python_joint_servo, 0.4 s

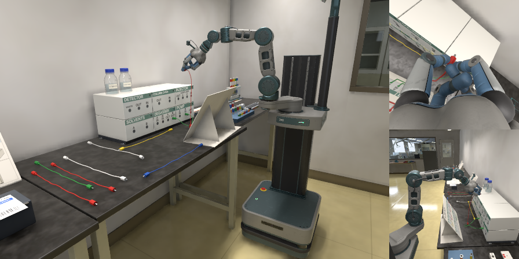R joints 35 45 2 93 -5 42 111, 308 -596 1174, 18 -67 -72, -97 2 -26, 0, tips 0 -26 160, 6 0 151, 0 -12 139, 23 0 98. Torso joints 577. Base. Camera 1612 322 1250, -80 -53 -29, -55 84 -2
arm.servo_j([0.614, 0.780, 0.031, 1.618, -0.083, 0.729, 1.944])
arm.gripper.move(0.000)
arm.move_thumb(0.000, -0.026, 0.160)
arm.move_index(0.006, 0.000, 0.151)
arm.move_middle(0.000, -0.012, 0.139)
arm.move_ring(0.023, 0.000, 0.098)
torso.move(0.577)
base.move(0.000, 0.000, 0.000)

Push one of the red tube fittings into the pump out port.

arm.servo_j([0.610, 0.779, 0.033, 1.617, -0.077, 0.727, 1.942])
arm.move_thumb(0.000, 0.004, 0.145)
arm.move_index(-0.009, 0.000, 0.139)
arm.move_middle(0.000, -0.006, 0.144)
base.move(0.017, 0.000, 0.001)
